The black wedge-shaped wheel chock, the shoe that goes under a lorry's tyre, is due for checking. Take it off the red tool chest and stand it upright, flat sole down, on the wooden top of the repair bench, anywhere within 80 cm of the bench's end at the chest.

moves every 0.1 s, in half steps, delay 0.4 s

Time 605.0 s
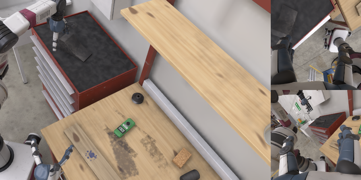C553 R454749351496507600591540501126t500425645i523574647m500574647r477574647e386718267 L435742500500600500487500401126t500576645i523426647m500426647r477426647e396681430

hold
L497506508499502497500
L495514523497504493500e501496517
L489526546494506487500e514498530
L482538567494508480500e527500546
L480548582492510476500e534502565
L477552590491512473500e535504585
L475554593493512471500e532510600
L475556593493512471500e530516611
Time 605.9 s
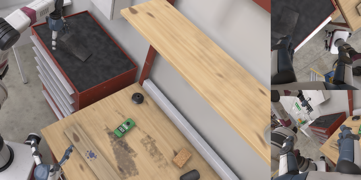C553 R454749351496507600591540501126t500425645i523574647m500574647r477574647e386718267 L433747508509600497482498402126t500576645i523426647m500426647r477426647e399681436

L475556593493512471500e528524621
L476554594493512471500e524534628
L477554593493512471500e517548631
L476556592491512473500e506556633
L476556592491512473500e493564634
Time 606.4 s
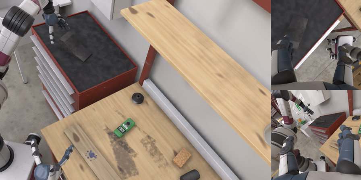C553 R454749351496507600591540500126t500425645i523574647m500574647r477574647e386717267 L427761532533593486471496404126t500576645i523426647m500426647r477426647e407684464

L476554592493512471500e471566632
L478550584493510474500e455562616
L482544572494508477500e462566597
L487534556495506482500e473560573
L490526541497506486500e476544551
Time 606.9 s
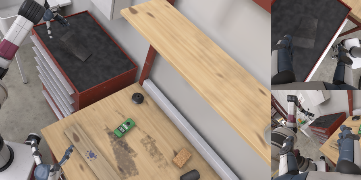C553 R454749351496507600591540500126t500425645i523574647m500574647r477574647e386718267 L421775556553581474459497409126t500576645i523426647m500426647r477426647e406699499

L495514523
hold
hold
hold
hold
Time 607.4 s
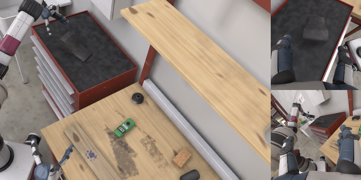C553 R454749351496507600591540500126t500425645i523574647m500574647r477574647e386717267 L417783569562571467453500412126t500576645i523426647m500426647r477426647e398712517

L513512494498500499500
L530524484
L543540475
L549546472t500496500i500504500m500504500r500504500
L546546473t500488500i500512500m500512500r500512500
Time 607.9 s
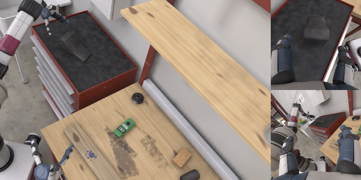C553 R454749351496507600591540501126t500425645i523574647m500574647r477574647e386717267 L418783569562571467453500412126t500576645i523426647m500426647r477426647e398712517

L539540478t500488500i500512500m500512500r500512500e524510492
L530532484t500490500i500511500m500511500r500511500
L521524490t500493500i500511500m500511500r500511500
L511512495t500494500i500511500m500511500r500511500
Lt500494500i500511500m500511500r500511500
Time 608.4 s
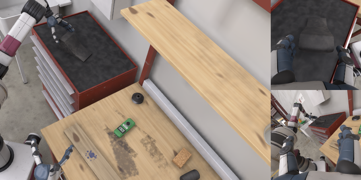C553 R454749351496507600591540500126t500425645i523574647m500574647r477574647e386717267 L430794563563571467453500412112t500566645i523437647m500437647r477437647e404713514

Lt500501501i500499500m500499500r500500501
Lt500490503i500503501m500503501r500504501
Lt500478503i500508501m500508501r500509501
L502494501t500476502i500510501m500511501r500511501
L501484503t500475500i500516500m500516500r500516500
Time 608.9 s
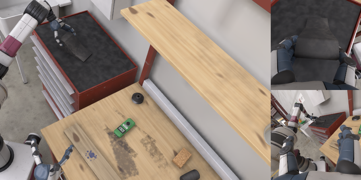C553 R454749351496507600591540500126t500425645i523574647m500574647r477574647e386717267 L433798561563571467453500412098t500562645i523447647m500446647r477446647e406714514

L503468499499502497500m500517500r500517500
L503450492
L509444482498500496500t500476500r500517500
L516448472
L520462470496500495500
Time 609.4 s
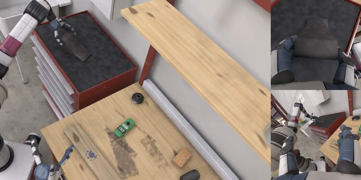C553 R454749351496507600591541500126t500425645i523574647m500574647r477574647e386717267 L433795561563570466453500412095t500558646i523446647m500446647r477445647e405713513

L518476473e510486478
L510488481
hold
hold
hold
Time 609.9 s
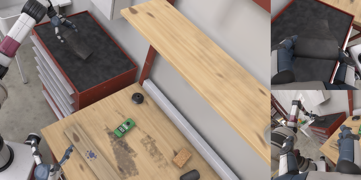C553 R454749351496507600591540501126t500425645i523574647m500574647r477574647e386718267 L437784555564568465453500412095t500559646i523447647m500446647r477446647e407706506

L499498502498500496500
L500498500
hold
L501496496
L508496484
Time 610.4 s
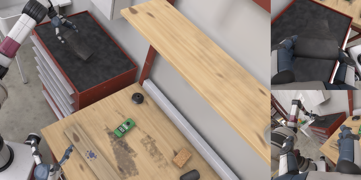C553 R454749351496507600591540500126t500425645i523574647m500574647r477574647e386718267 L437784554565568465453500412095t500559646i523447647m500446647r477446647e407705505

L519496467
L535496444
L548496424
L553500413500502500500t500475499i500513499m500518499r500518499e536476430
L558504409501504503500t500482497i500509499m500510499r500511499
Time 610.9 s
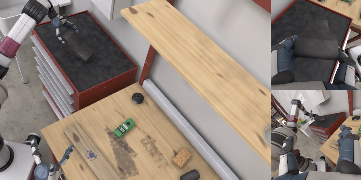C553 R454749351496507600591540500126t500425645i523574647m500574647r477574647e386718267 L439784551565567465453500412095t500559646i523447647m500446647r477446647e408704503

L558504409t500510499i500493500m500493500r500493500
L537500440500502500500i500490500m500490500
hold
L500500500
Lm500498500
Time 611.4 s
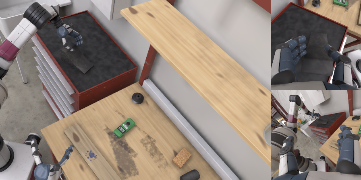C553 R454749351496507600591541501126t500425645i523574647m500574647r477574647e386718267 L453784529564568464451500413053t500534645i523463647m500463646r477463646e416698485

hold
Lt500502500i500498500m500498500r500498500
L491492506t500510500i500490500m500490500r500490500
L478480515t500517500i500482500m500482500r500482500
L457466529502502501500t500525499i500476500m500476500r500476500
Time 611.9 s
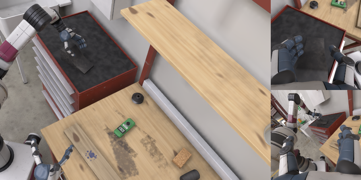C553 R454749351496507600591540500126t500425645i523574647m500574647r477574647e386718267 L455784526564568464451500413076t500547645i523454647m500454646r477454647e416697483

L437458545502504504500t500519500i500485501m500486501r500485501
L421468556t500512499i500493500m500493500r500492499e470498538
L412486562501504503500i500496499m500496499r500496499e469508551
L417506558501504503500t500503499i500497499m500496499e469516558
L427522550501504503500e473520556
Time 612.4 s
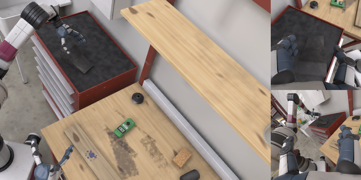C553 R454749351496507600591540501126t500425645i523574647m500574647r477574647e386718267 L447778531563569464450500413122t500570646i523430647m500430647r477430647e412694486

L444528538501504503500e482520546
L464526526t500501500e498522532
L481516514e507518514
L492506504502500501500
L500500500
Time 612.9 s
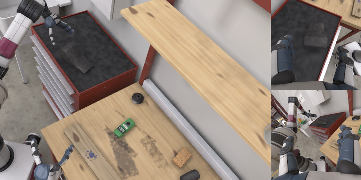C553 R454749351496507600591540501126t500425645i523574647m500574647r477574647e386718267 L427779545560570462447500415126t500575645i523427646m500426646r477427647e405698500

hold
hold
L509510494
L518520488
L529532481
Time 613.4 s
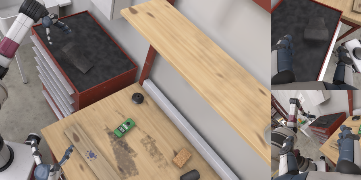C553 R454749351496507600591540501126t500425645i523574647m500574647r477574647e386718267 L424781547560571462447500415126t500576645i523427646m500426646r477426646e405701502

L539542478
L540546476
L537542476t500495500i500505500m500505500r500504500
L530534479t500487500i500512500m500513500r500512500e520512494
L525528483t500488500i500512500m500512500r500512500e519512496
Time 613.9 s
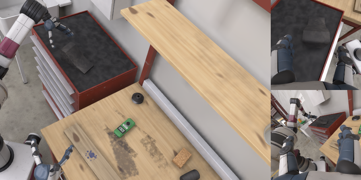C553 R454749351496507600591540500126t500425645i523574647m500574647r477574647e386718267 L430787543560571462446500416126t500576645i523427646m500426646r477426646e408702501

L519522489t500490500i500511500m500512500r500511500
L514516490t500493500i500511500m500512500r500511500
L506508494t500494500i500512500m500512500r500511500
Lt500494500i500510500m500510500r500511500
Lt500501500i500501500m500502500r500501500
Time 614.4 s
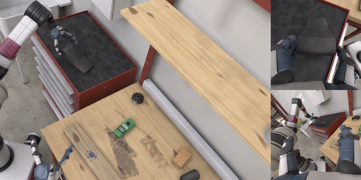C553 R454749351496507600591540500126t500425645i523574647m500574647r477574647e386718267 L438796538560571462446500416106t500563645i523440647m500440647r477440647e412705500

Lt500489503i500504501m500505501r500504501
L500500500t500478503i500509501m500510501r500508501
L502494501t500474502i500511501m500512501r500511501
L502484501t500474500i500516500m500517500r500516500
L503468499498500499500t500474500i500517500m500518500
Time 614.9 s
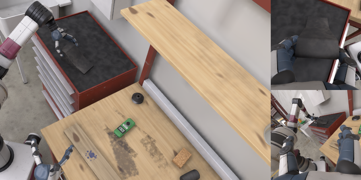C553 R454749351496507600591540501126t500425645i523574647m500574647r477574647e386718267 L439797538560571463447500415098t500562645i523446647m500447646r477446647e413705500

L504452493498500496500r500517500
L511446483t500475500
L518448473498500496500e501476465
L520460470496500495500
L518476473
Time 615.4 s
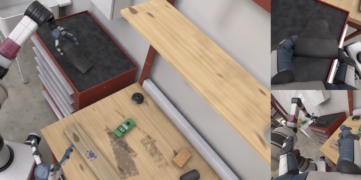C553 R454749351496507600591540501126t500425645i523574647m500574647r477574647e386718267 L439792537560570462447500415095t500558646i523446647m500446647r477446647e412702497

L512488482
hold
hold
hold
hold
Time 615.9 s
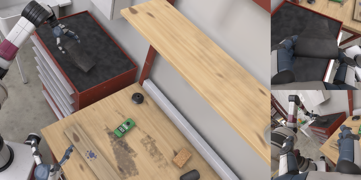C553 R454749351496507600591540501126t500425645i523574647m500574647r477574647e386718267 L444784531562568461447500415095t500559645i523447647m500446647r477446647e413697489

L510496485
L522496467
L537498443
L548498426498500496500e522488440
L557496413498502496500e524488430
L560496408498504499500
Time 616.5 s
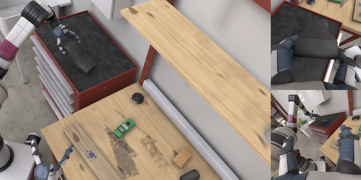C553 R454749351496507600591540500126t500425645i523574647m500574647r477574647e386718267 L445784529562568461447500415095t500559645i523447647m500446647r477446647e413696487

L560496408
L560496408498504499500
L562496409498506499500e513498425
L562496409
L563496407499504497500
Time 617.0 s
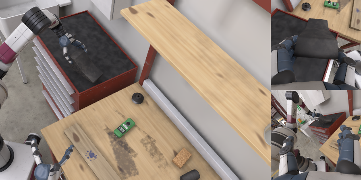C553 R454749351496507600591541501126t500425645i523574647m500574647r477574647e386717267 L459784508561568460445500416095t500559645i523447647m500446647r477446647e419693469

L560496408499504497500e506506430
L560496408498506499500
L562496409498506499500
L562494409
L562494409498504496500e502516439
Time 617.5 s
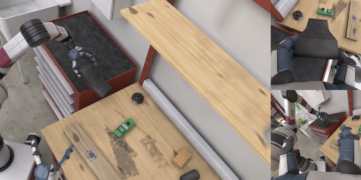C553 R454749351496507600591541500126t500425645i523574647m500574647r477574647e386717267 L476784484560568458443500418095t500559645i523447647m500447647r477446647e422694448

L562494409498506496500e498510456
L563496407e491500477
L564494410499504497500e489492495
L562494409499504497500e494492506
L564492410499504497500e500498507
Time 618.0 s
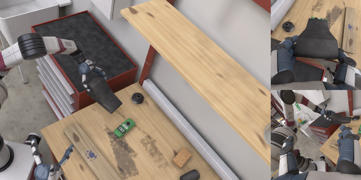C553 R454749351496507600591540500126t500425645i523574647m500574647r477574647e386717267 L492784460558568455439500421095t500559645i523447647m500447647r477446647e422697432

L564492410497504498500e508504510
L564492410497504498500e513512502
L564492410499504497500e518516502
L564494410499504497500e523526494
L565494411498504496500e527530499
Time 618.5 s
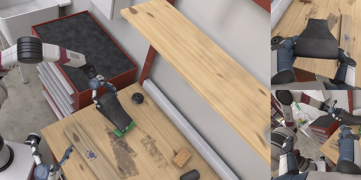C553 R454749351496507600591540500126t500425645i523574647m500574647r477574647e386718267 L509784435556569453436500423095t500559645i523447647m500447647r477446647e422697431

L564500410498504496500e530538491
L564506413e536546493
L563516415e539558485
L560530420499500497500e544568488
L554550428e543576492
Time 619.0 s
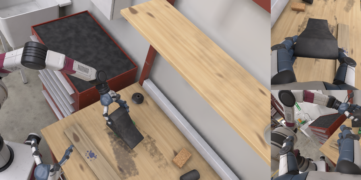C553 R454749351496507600591541500126t500425645i523574647m500574647r477574647e386718267 L526785411554568451433499426095t500559645i523447647m500447647r477446647e428705429

Re498500499 L547564443498500496500e542584491
L532572461e532576495
L520568480
L512552496
L506538502
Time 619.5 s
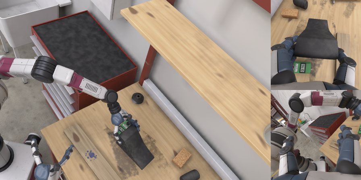C553 R454749351496507600591541500126t500425645i523574647m500574647r477574647e386718267 L540795389553569450432499427095t500559645i523447647m500447647r477446647e438724424

L505516503
hold
hold
hold
hold
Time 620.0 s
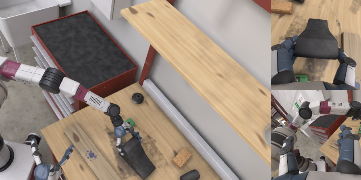C553 R454749351496507600591541500126t500425645i523574647m500574647r477574647e386717267 L544810384553568450432499427095t500559645i523447647m500447647r477446647e442735424

hold
hold
hold
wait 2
L500502500
L500506500
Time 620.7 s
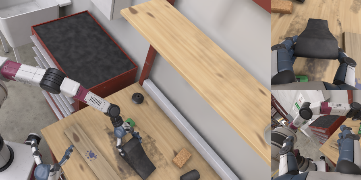C553 R454749351496507600591541501126t500425645i523574647m500574647r477574647e386717267 L544810385554568450432500427095t500559645i523447647m500447647r477446647e442735424

L500508500
L500506500
L500506500
L500508500
L499508502
L499512502
L501516503
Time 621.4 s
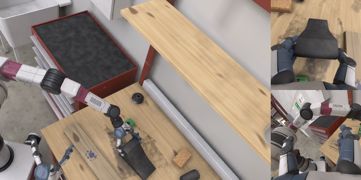C553 R454749351496507600591541501126t500425645i523574647m500574647r477574647e386717267 L544812385554568450432500427095t500559645i523447647m500447647r477446647e443736425

L501498503
hold
L501498503
hold
hold
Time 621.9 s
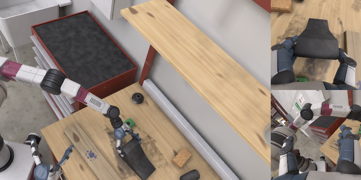C553 R454749351496507600591540501126t500425645i523574647m500574647r477574647e386717267 L544813384554567450432501427095t500560645i523447647m500447647r477447647e443737425

hold
L500502500500500500500t500485501i500508500m500509500r500509500
Lt500499500i500501500m500501500r500501500
Lt500501500i500499500m500499500r500499500
L501500503t500502500i500497500m500497500r500497500
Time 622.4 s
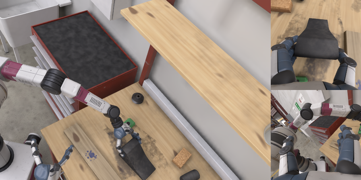C553 R454749351496507600591540501126t500425645i523574647m500574647r477574647e386717267 L544812385554568450432500427095t500559645i523447647m500447647r477447647e443737425

Lt500502500i500496500m500496500r500496500
Li500496500
Lt500501501
Lt500501501
hold
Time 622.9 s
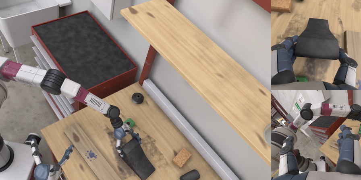C553 R454749351496507600591540501126t500425645i523574647m500574647r477574647e386717267 L544813385554568450432500427101t500563644i523445647m500445647r477445647e443737425

hold
L496496502t500505500i500492500m500491500r500492500
L489486510t500511500i500488501m500487501r500488501
L480470520m500490501
L468454531i500492499m500493500r500493500
L459438537i500495499m500495500r500495500
L456422541m500496499r500496499
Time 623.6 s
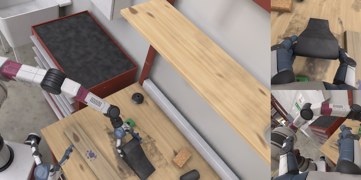C553 R454749351496507600591541501126t500425645i523574647m500574647r477574647e386717267 L544812385554568450432500427112t500568645i523438647m500438647r477438647e443734425

L458416539e456414512
L464420534
L471432526
L482450520
L490468512
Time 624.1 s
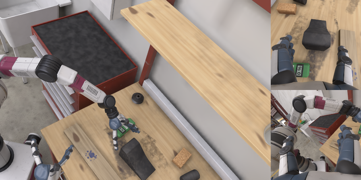C553 R454749351496507600591540501126t500425645i523574647m500574647r477574647e386717267 L535797394554567450432500427126t500576645i523426647m500426647r477426647e435713431

L495486504
hold
hold
hold
hold
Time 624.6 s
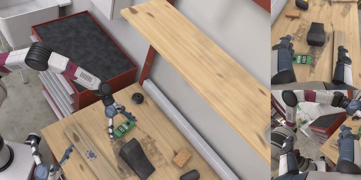C553 R454749351496507600591540501126t500425645i523574647m500574647r477574647e386717267 L529783399554568450432500427126t500576645i523426647m500426646r477426646e429704432

hold
hold
hold
hold
hold
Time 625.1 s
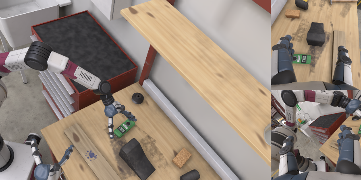C553 R454749351496507600591540501126t500425645i523574647m500574647r477574647e386717267 L529783399554568450432500427126t500576645i523426647m500426646r477426646e429704432

hold
hold
hold
hold
hold
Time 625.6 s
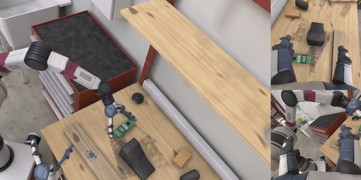C553 R454749351496507600591540501126t500425645i523574647m500574647r477574647e386717267 L529783399554568450432500427126t500576645i523426647m500426646r477426646e429704432

done
